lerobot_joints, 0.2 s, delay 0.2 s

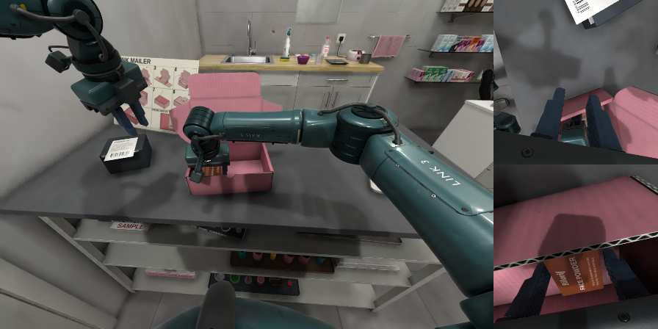R joints 92 5 -95 77 -106 80 -104, 544 42 22, 34 0 -94, 2 100 1, 63. L joints 136 34 -125 90 -64 75 -75, 527 197 200, 25 0 -97, 84 -50 22, 26. Torso joints 314. Camera 114 -11 393, 77 -10 -63, -12 -99 0
{"right_j1.pos": 92.3, "right_j2.pos": 4.9, "right_j3.pos": -95.3, "right_j4.pos": 77.2, "right_j5.pos": -106.1, "right_j6.pos": 79.8, "right_j7.pos": -104.1, "right_grip.pos": 57, "left_j1.pos": 135.9, "left_j2.pos": 34.1, "left_j3.pos": -125.2, "left_j4.pos": 90.2, "left_j5.pos": -63.7, "left_j6.pos": 75.1, "left_j7.pos": -75.3, "left_grip.pos": 24, "t1.pos": 313.8}

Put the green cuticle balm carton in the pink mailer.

{"right_j1.pos": 96.8, "right_j2.pos": 5.1, "right_j3.pos": -92.1, "right_j4.pos": 77.5, "right_j5.pos": -102.3, "right_j6.pos": 84.1, "right_j7.pos": -105.3, "right_grip.pos": 57, "left_j1.pos": 135.9, "left_j2.pos": 34.1, "left_j3.pos": -125.2, "left_j4.pos": 90.2, "left_j5.pos": -63.7, "left_j6.pos": 75.1, "left_j7.pos": -75.3, "left_grip.pos": 24, "t1.pos": 313.8}
